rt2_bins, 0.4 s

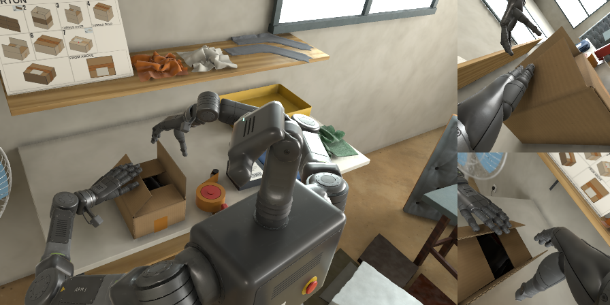R 561 -133 1038, 8 4 -100, 89 45 9, 96, tips 15 -12 123, 21 106 124, 4 106 125, -13 107 121, -28 104 102. L 569 35 891, 15 -60 -79, -19 76 -62, 32, tips 56 -104 74, 26 -147 93, 4 -155 100, -18 -146 94, -40 -123 85. Base. Camera -310 439 1805, 57 -56 -60, -64 -76 10

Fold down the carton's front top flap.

0 126 97 119 134 119 173 0 128 128 128 128 128 128 128 128 128 128 128 128 128 128 128 126 130 126 138 130 130 180 129 128 128 128 130 129 128 128 128 128 130 131 128 128 128 128 128 128
